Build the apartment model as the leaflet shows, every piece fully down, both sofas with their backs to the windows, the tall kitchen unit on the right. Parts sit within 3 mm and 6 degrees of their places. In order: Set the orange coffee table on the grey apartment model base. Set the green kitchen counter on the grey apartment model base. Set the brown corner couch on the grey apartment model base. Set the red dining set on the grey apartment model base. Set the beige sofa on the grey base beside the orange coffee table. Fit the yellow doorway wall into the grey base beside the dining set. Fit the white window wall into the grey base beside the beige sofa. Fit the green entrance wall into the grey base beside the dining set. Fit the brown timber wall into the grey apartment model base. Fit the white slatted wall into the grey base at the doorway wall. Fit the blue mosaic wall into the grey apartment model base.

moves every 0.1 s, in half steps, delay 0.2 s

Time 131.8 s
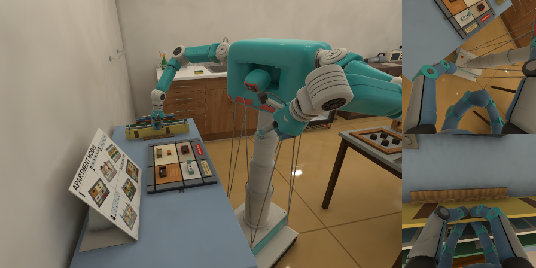C527 R423653569486599495415490552009t500489622i511500622m500511622r489500622e466548609 L547572386476576560471435570071t500602602i533500623m500517579r467500623e625547383

Ri489500494r510500494
Ri490500495m500491495r509500495
Rt500505497i491500495m500492496r508500496
Ri493500496m500493496r506500497
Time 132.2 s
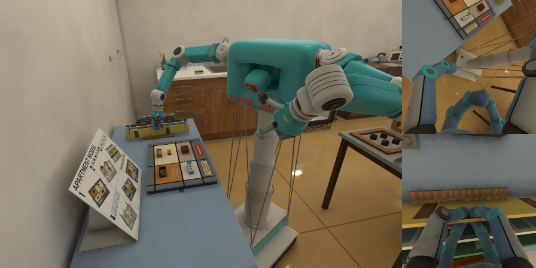C527 R423653569486599495415490552008t500490622i510500622m500511622r489500622e466548609 L547572386476576560471435570071t500602602i533500623m500517579r467500623e625547383

Rt500504498i493500497m500494497r506500498
R500488500i494500497m500495498r505500498
R500472500500502500500i493500497m500494497r506500497
R503450496500508500500
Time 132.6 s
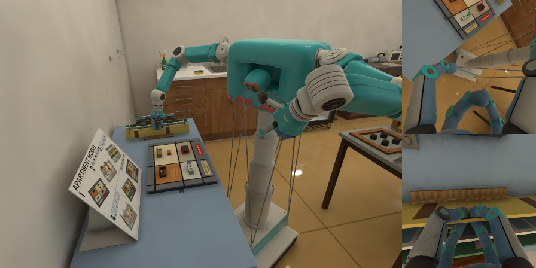C527 R423652569486599495415490552008t500489622i510500622m500511622r489500622e466548609 L547572386476576560471435570071t500602602i533500623m500517579r467500623e625547383

R509430487499516498500t500504498i494500497m500494497
R517422471500526500500t500503498m500495498r505500498
R528430453500534500500i495500497r504500498
R534446438500538500500m500496498
